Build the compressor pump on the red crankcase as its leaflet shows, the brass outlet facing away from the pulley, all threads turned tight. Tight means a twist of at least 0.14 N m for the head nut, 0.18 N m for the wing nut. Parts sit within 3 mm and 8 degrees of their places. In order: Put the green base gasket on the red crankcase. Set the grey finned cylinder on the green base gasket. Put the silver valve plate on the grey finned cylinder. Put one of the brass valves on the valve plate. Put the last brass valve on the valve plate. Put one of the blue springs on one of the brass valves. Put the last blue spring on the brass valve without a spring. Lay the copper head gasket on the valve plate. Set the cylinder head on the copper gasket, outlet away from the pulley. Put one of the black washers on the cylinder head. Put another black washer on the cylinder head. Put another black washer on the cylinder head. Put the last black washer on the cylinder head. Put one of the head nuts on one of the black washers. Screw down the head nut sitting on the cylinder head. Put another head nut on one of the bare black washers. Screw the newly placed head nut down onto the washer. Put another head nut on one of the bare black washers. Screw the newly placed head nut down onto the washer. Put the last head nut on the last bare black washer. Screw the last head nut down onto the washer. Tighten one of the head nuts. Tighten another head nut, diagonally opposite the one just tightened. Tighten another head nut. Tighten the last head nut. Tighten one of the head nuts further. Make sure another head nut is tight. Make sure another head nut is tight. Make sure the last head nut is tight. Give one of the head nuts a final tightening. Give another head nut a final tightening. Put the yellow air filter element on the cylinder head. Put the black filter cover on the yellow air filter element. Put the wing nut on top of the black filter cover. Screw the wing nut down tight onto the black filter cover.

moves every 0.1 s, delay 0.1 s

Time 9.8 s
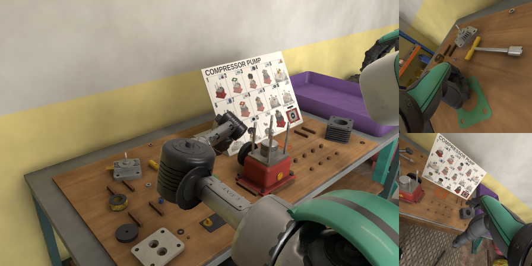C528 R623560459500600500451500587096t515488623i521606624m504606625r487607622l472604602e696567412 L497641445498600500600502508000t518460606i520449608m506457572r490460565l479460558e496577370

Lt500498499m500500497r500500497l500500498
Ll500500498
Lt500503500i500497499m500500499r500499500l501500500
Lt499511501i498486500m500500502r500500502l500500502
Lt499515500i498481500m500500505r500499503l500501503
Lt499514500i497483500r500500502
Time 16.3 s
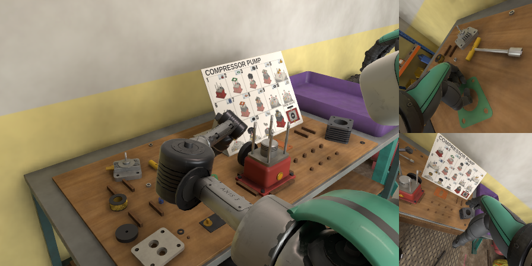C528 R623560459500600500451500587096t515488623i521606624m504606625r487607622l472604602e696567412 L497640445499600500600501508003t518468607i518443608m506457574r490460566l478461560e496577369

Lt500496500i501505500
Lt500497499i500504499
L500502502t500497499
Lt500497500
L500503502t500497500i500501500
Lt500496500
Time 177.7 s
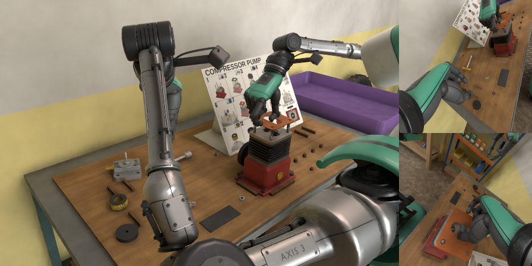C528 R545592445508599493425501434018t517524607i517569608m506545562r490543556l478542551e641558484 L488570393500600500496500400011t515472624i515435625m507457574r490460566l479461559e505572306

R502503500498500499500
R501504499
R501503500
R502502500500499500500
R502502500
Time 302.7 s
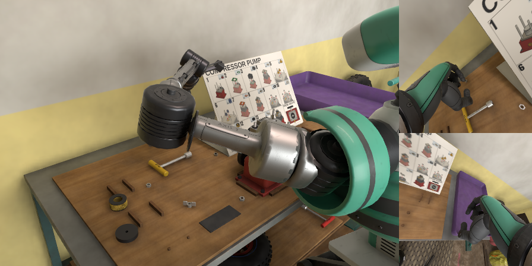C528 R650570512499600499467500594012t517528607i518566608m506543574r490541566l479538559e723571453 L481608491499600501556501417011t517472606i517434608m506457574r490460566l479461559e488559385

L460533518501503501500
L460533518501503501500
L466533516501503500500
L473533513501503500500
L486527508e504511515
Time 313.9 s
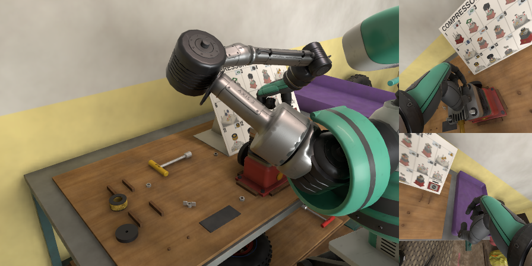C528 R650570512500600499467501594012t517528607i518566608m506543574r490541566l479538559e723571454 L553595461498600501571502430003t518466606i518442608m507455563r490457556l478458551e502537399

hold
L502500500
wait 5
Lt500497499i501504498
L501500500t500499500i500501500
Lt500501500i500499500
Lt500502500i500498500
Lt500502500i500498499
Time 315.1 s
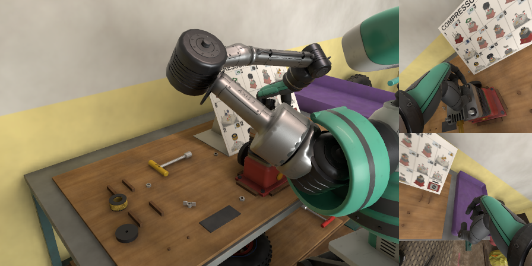C528 R650570512499600499467500594012t517528607i518566608m506543574r490541566l479538559e723571454 L553596461498600501571502430004t518467607i518442608m507455563r490457556l478458551e502537398

Li500498500
L502501499500499500500
L502502499500497500500
L501502499500495500500
L501502499500494500500i500499500m500501503r500502502l500501502
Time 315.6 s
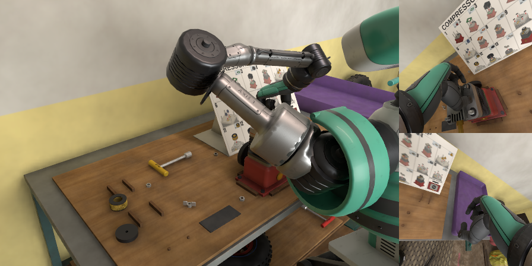C528 R650570512500600499467501594012t517528607i518566608m506543574r490541566l479538559e723571454 L553596461499600501573502432007t518469607i518440608m507455563r490457556l478458551e503537399

L501502498500494500500t500499500m500501504
Lr500501502
Lr500500501l501500501
Lr500500501
hold
Lt500500499
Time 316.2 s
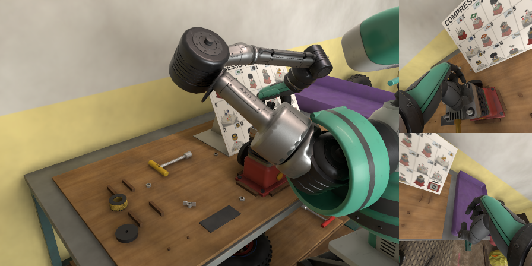C528 R650570512500600499467501594012t517528607i518566608m506543574r490541566l479538559e723571454 L553596461499600501577502437006t518469606i518439608m507456566r490459559l478459553e503536400

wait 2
L503501495
L505501491
L505501494t500499500m500500502r500500502l500501501
L505500500
L506501503500500500500i500503499l500500501
L507501503l500500501
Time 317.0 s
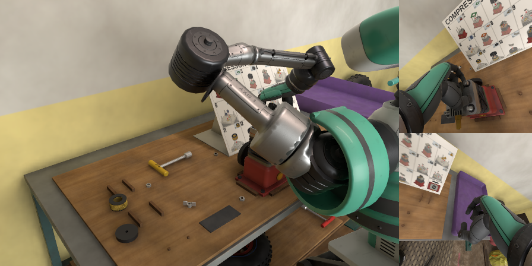C528 R650570512500600499467501594012t517528607i518566608m506543574r490541566l479538559e723571454 L554596459499600501577502437007t518468606i518436609m507456568r490459560l478460554e504536401

L508501502
L509500500i500504498
L509500498
L509500497i501506497
L510501498
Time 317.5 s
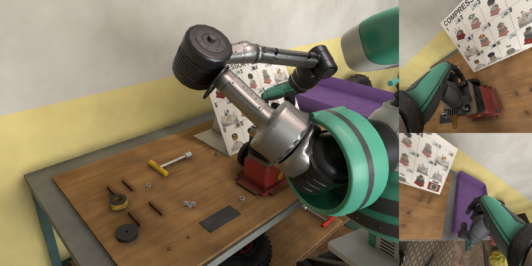C528 R650571512500600499467501594012t517528607i518566608m506543574r490541566l479538559e723571454 L556597461499600501577502437007t518468606i517435609m507456568r490459561l478460555e505535403

L509501502i501507497
L494500512i501506498
L478500522i500501500m500501501r500500501l501500501
L478502514i500498501m500500502r500500502l500500502
L490502500i499497502m500500502e488505485
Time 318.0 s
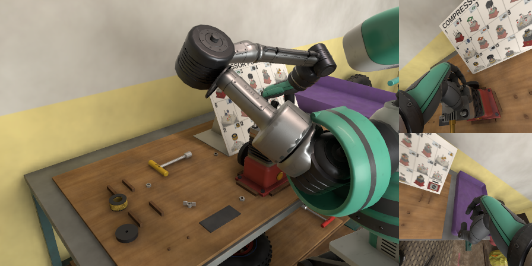C528 R650570511499600499467500594012t517528607i518566608m506543574r490541566l479538559e723571454 L553597466499600501577501437003t518467606i519442606m507456569r490459561l478460556e504538403

L501500492m500500502r500500502l500500502
L504500491m500500502r500500502
L503501492t497501501i500499500m500500502
L501501493t496501501m500500502r500501501l501501501
L500501492r500501501
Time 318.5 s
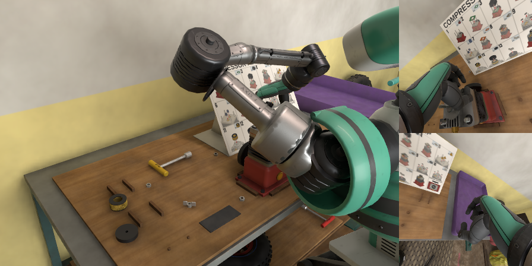C528 R651571512499600499467501594012t517528607i518566608m506543574r490541566l479538559e723571454 L552597464499600501577502437005t521467606i518438608m507456572r490459564l478460558e503537401

L499501491t495501500
L496501492t494500500
L495501493t494499499
L501501492t495498498
L509501491t497497498
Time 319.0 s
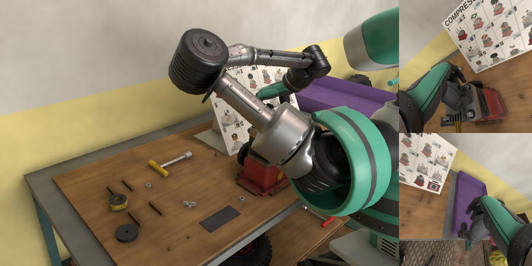C528 R651570511499600499466500594012t517528607i518566608m506543574r490541566l479538559e723571454 L551597461499600501577502437007t516470608i518438608m507456573r490460565l479461559e502537399

L511501495
L508500500
L506500503t502500500
L507501503t503500500
L509501503i500503499
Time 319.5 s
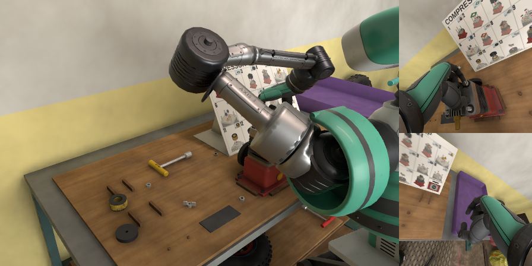C528 R650570512500600499466500594012t517528607i518566608m506543574r490541566l479538559e723571454 L554597460499600501578502437006t515467606i517436609m507456573r490460565l479461559e504536401

L509501501t502500500i501504498
L509501499
L509501497i501505498
L511500498
L509500502i500506498
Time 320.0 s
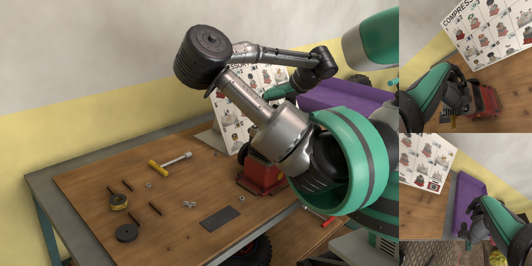C528 R650571512500600499467501594012t517528607i518566608m506543574r490541566l479538559e723571454 L557597461499600501577502437006t518467606i518436608m507456573r490460565l479461559e506535404

L494500513i500505498
L478501522i500501500e485511488
L478502514i500498501m500500501r500500501
L490501499l500500501
L501500492
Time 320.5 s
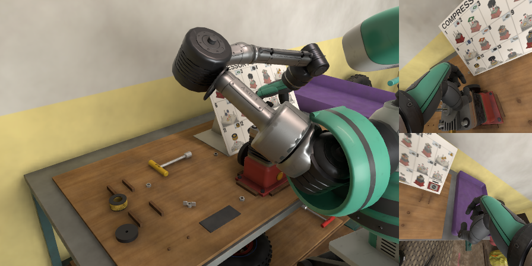C528 R650571512500600499467501594012t517528607i518566608m506543574r490541566l479538559e723571454 L551597466499600501577501437004t519468606i518440607m507456574r490460565l479461559e504537402

L504500491t498500500i500499500
L503500492t496501500
L502500492
L500501492t495501500
L498501492
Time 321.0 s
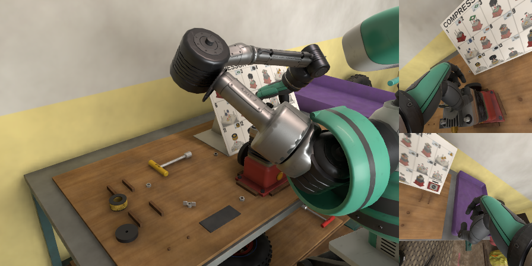C528 R651571512499600499467501594012t517528607i518566608m506543574r490541566l479538559e723571454 L553597464499600501577502437005t520468606i518439608m507456574r490460566l479461560e503537401

L496500493t494500500
L496501493t494499499
L501501492t494498498
L508501491t497497498
L511501495
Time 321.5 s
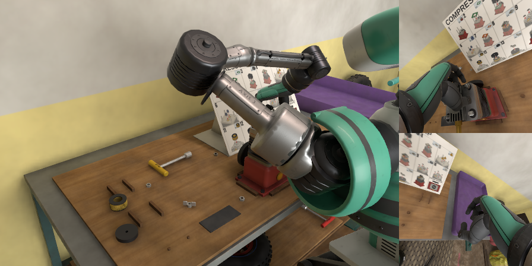C528 R650570511500600499466500594012t517528607i518566608m506543574r490541566l479538559e723571454 L552597460499600501577502437006t515468606i518439608m507456574r490460566l479461560e502537400

L509500499t500499500
L507500502t502499500i500501500
L507501503t503500501
L509501503i500503499
L509500501i500504499
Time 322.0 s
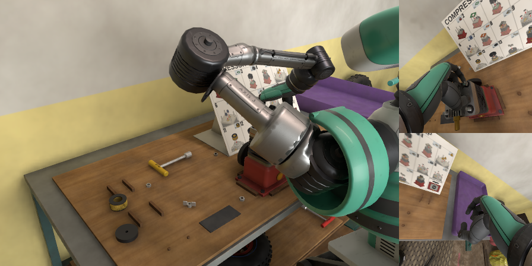C528 R650570512500600499466501594012t517528607i518566608m506543574r490541566l479538559e723571454 L554597460499600501577501437006t516467606i518436609m507456574r490460566l479461560e504536402

L509500498t501501500
L508501497i501505498
L510501498e500498498
L509501501i501506497
L495500512i500506498
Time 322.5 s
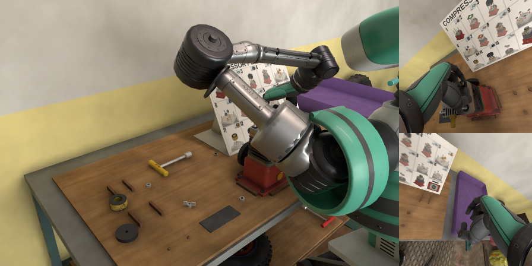C528 R650570512500600499467501594012t517528607i518566608m506543574r490541566l479538559e723571454 L558597461499600501577501437006t517468606i518438608m507456574r490460566l479461560e507534404

L479500522i500502499
L478501515i500498501
L489502500
L501500492
L504500491t498499500
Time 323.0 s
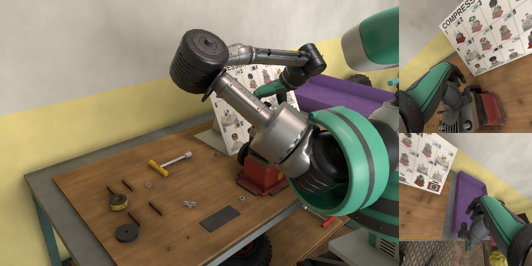C528 R650571512500600499467501594012t517528607i518566608m506543574r490541566l479538559e723571454 L551597466499600501577501437005t520468607i518439607m507456574r490460566l479461560e503537402

L504500491
L502501492t496500500i499499500
L500501492
L498501492t495501499
L496501492t494500499
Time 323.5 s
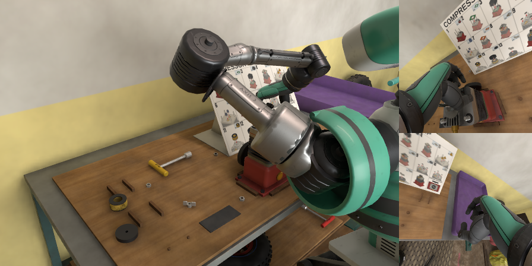C528 R651571512499600499467501594012t517528607i518566608m506543574r490541566l479538559e723571454 L553597463499600501577502437006t521469607i518438608m507456574r490460566l479461560e503537401

L496501494t494499499
L500501496t494497499
L505501498t496497498
L507501500
Lt500498499
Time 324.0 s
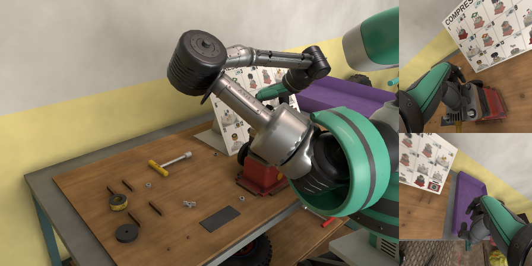C528 R650570512500600499466501594012t517528607i518566608m506543574r490541566l479538559e723571454 L552597461499600501577502437006t514468606i518438608m507456574r490460566l479461560e503537400

Lt501498499
L502500499t502499500
Lt503499500
hold
Lt503499500
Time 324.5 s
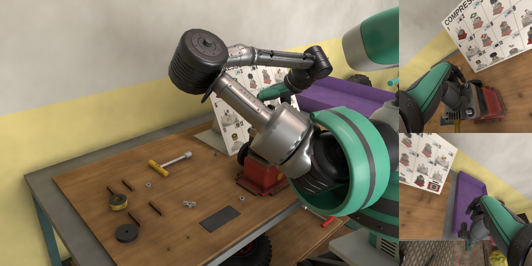C528 R650570512500600499466500594012t517528607i518566608m506543574r490541566l479538559e723571454 L553597461499600501577502437005t516467606i518438608m507456574r490460566l479461560e503537401

hold
Lt502499500
L503500497
L505500493t501500500e495500490
L505500493
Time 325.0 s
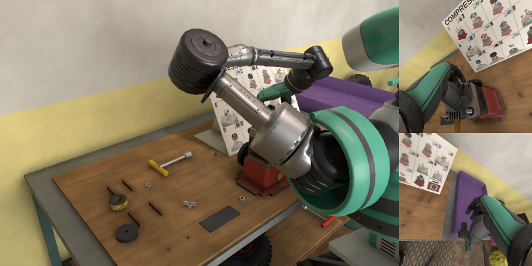C528 R650570512500600499467501594012t517528607i518566608m506543574r490541566l479538559e723571454 L553597460499600501577502437005t518467606i518437608m507456574r490460566l479461560e503537400

L505500498t500501500i500501500
L506500502i500503499
L507500503
L508500503i501504498
L510500501i501505498
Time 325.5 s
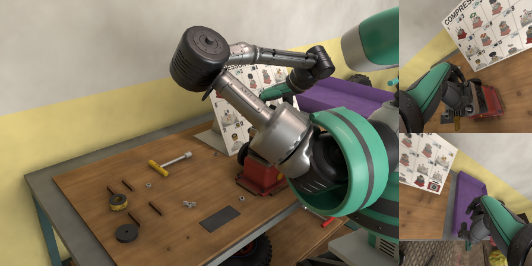C528 R650570512500600499467501594012t517528607i518566608m506543574r490541566l479538559e723571454 L555597460499600501577501437007t518468606i517436608m507456574r490460566l479461560e504536401

L510501499
L509501497i501506498
L509501497
L510500499
L502500507
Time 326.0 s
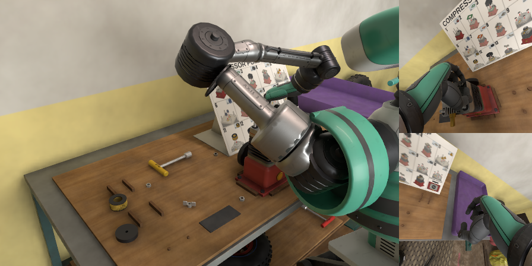C528 R650570512500600499467501594012t517528607i518566608m506543574r490541566l479538559e723571454 L559597460499600501577501437004t518468606i519441607m507456574r490460566l479461560e507535404

L486500521
L479501521i499498501
L485501507i499497501
L496500494
L503500492
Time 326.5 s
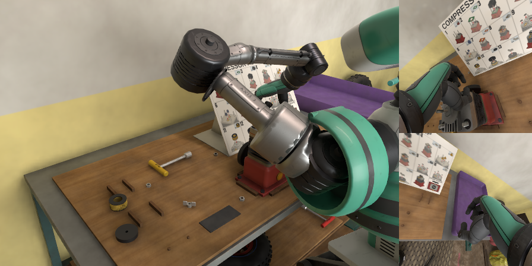C528 R650570512500600499466501594012t517528607i518566608m506543574r490541566l479538559e723571454 L552597466499600501577501437005t519468606i518439607m507456574r490460566l479461560e504537402

L505500493t499500500
L504501493t498501500e495500491
L502501493t497501501
L500501493
L498501494t497500501
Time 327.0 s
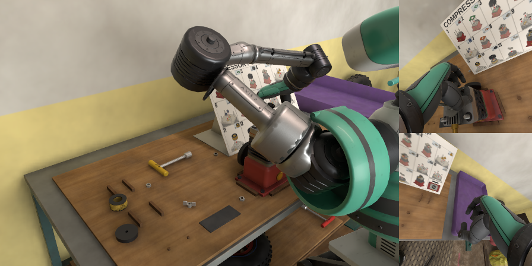C528 R650570512499600499467501594012t517528607i518566608m506543574r490541566l479538559e723571454 L553597463499600501577502437006t518468607i518439608m507456574r490460566l479461560e504536401

L496501495
L499501494
L505501489
L508501490t498498498
L508500497t500499499
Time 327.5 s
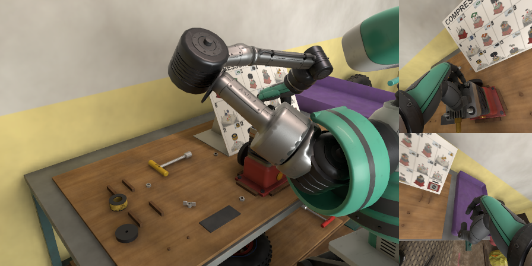C528 R650570512500600499466501594012t517528607i518566608m506543574r490541566l479538559e723571454 L553597459499600501578502437006t516468607i518437608m507456574r490460566l479461560e503536400

L507500502t501499500
L507500504
L508501503t501500500
L509501502i501504499
L509501500
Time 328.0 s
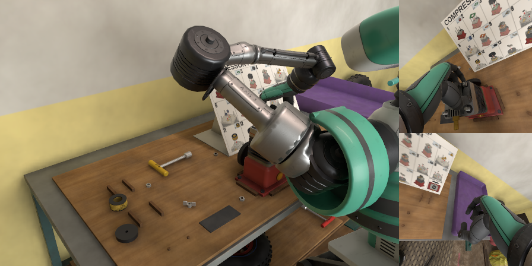C528 R650570512500600499467501594012t517528607i518566608m506543574r490541566l479538559e723571454 L555597460499600501578501437007t517467607i517435609m507456574r490460566l479461560e505536402

L509500497i501505498
L510500497i500506498
L511501499
L503501507i500506497
L487500520i500503498e490508493
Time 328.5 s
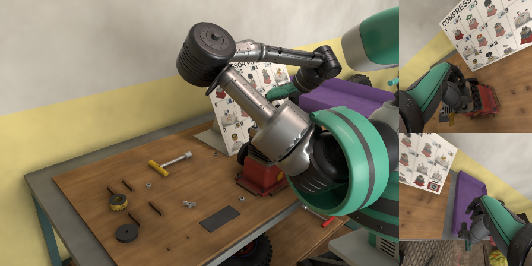C528 R650570512499600499467500594012t517528607i518566608m506543574r490541566l479538559e723571454 L559597461499600501577502437004t517468606i518441607m507456574r490460566l479461560e507535405

L479500521i500499500e485510488
L485501508i499497501e486508486
L496501495
L503500491
L505500492
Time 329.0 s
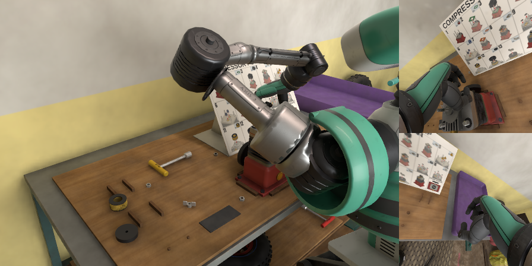C528 R650570512500600499467501594012t517528607i518566608m506543574r490541566l479538559e723571454 L553597465499600501577501437004t519467606i518439607m507456574r490460566l479461560e504536402

L504500493
L501501493
L500501493t498502500
L498501493
L497501494t497501500
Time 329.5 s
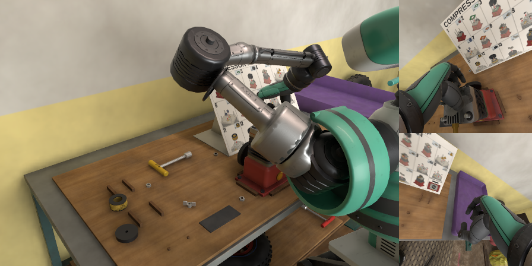C528 R651570512499600499467501594012t517528607i518566608m506543574r490541566l479538559e723571454 L553597462499600501577502437006t519469606i518439607m507456574r490460566l479461560e503537401

L499500493t497499500
L505501490
L508501491t497498500
L508500497t500499500
L507500502t501500500i500501500
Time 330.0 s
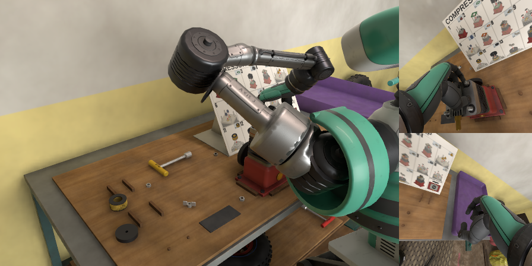C528 R650570512500600499466501594012t517528607i518566608m506543574r490541566l479538559e723571454 L554597459499600501578502437006t516468607i518436608m507456574r490460566l479461560e503536400

L507500503t502500500
L508501502i500503500
L509501501i501504499
L509501500
L509501498i501505498
